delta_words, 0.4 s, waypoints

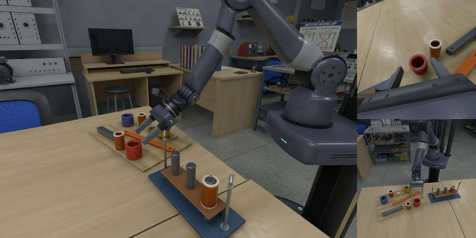R -127 314 593, -74 57 -36, -44 0 90, 75. Base. Camera 1160, 0 39 92, 100 -1 0

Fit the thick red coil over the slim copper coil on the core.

R left 26 down 29 near 12
